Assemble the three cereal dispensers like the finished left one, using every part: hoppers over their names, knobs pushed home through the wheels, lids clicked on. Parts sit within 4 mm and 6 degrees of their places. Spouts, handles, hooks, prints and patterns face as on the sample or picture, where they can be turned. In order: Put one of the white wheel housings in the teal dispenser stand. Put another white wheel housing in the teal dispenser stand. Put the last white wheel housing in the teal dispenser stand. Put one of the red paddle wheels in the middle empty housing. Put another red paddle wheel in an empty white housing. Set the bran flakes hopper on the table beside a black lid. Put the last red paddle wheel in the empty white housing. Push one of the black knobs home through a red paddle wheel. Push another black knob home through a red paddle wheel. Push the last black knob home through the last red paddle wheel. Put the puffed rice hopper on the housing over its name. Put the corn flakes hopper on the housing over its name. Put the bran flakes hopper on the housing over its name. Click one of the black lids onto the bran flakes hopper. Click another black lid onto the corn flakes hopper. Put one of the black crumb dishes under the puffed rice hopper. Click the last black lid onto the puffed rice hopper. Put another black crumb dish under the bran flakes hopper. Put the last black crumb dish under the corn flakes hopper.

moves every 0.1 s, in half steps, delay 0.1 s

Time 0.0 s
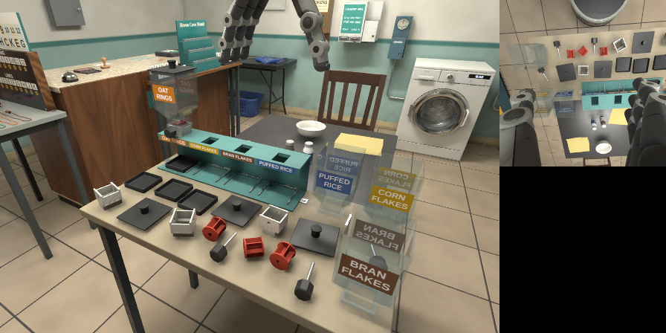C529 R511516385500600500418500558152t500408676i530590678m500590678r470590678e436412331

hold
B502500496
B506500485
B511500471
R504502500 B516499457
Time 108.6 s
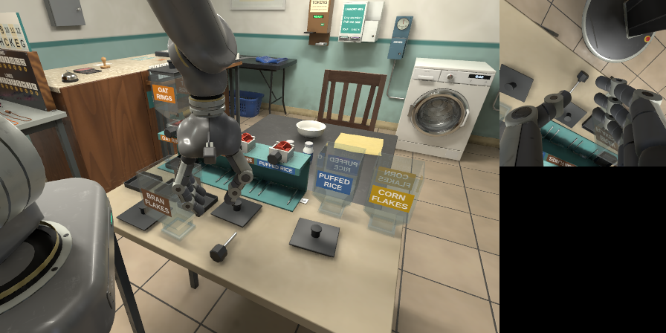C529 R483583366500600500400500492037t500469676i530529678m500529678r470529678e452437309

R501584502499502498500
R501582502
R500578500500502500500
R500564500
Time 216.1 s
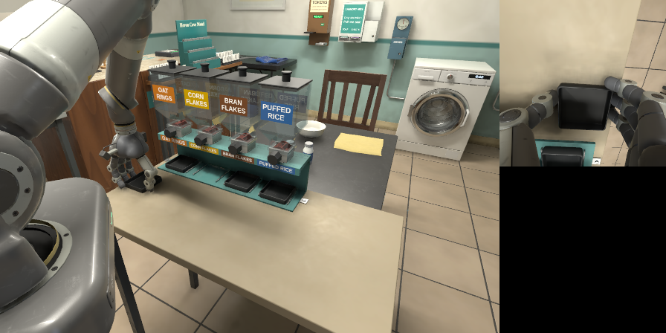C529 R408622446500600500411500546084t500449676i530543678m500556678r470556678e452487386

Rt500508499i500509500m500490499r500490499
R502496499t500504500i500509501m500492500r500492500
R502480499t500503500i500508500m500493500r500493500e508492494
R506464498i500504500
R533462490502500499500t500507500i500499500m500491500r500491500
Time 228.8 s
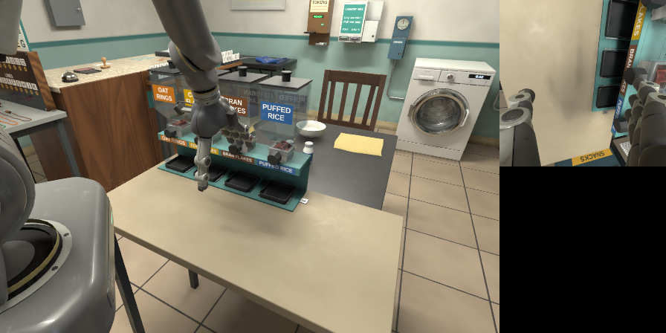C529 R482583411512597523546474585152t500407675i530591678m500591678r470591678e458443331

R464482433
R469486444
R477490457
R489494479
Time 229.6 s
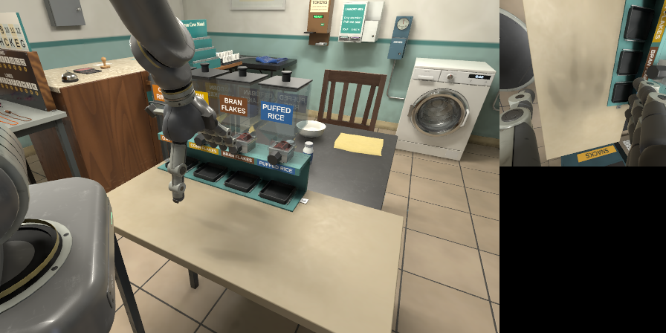C529 R473579394512597523546474585152t500407675i530591678m500591678r470591678e445437317

hold
hold
hold
hold
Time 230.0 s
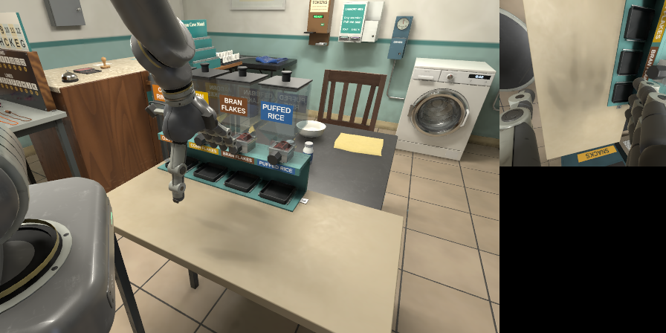C529 R473579394512597523546474585152t500407675i530591678m500591678r470591678e445437317

hold
hold
hold
hold
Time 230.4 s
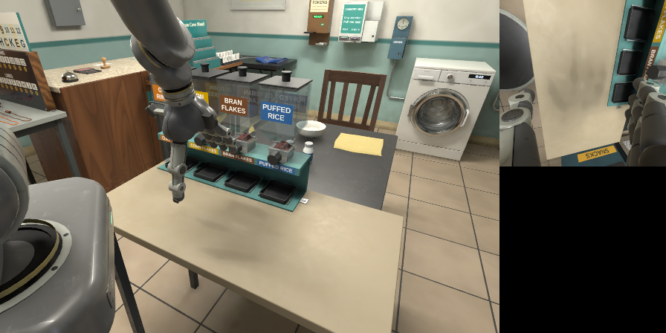C529 R473579394512597523546474585152t500407675i530591678m500591678r470591678e445437317

done
